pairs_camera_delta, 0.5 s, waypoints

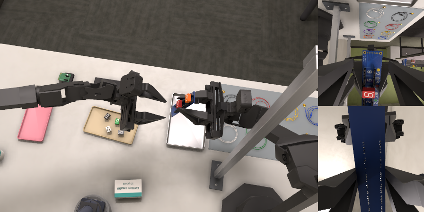R 59 -6 752, -91 -19 -37, -5 93 -37, 26. L 8 7 787, 90 21 38, 7 -93 37, 44. Camera 938, 0 -40 -92

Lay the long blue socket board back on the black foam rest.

R: position x=+0 y=+0 z=+0 grip=-10 | L: position x=+27 y=+5 z=+13 rotation rx=-0.4 ry=+0.7 rz=-1.1
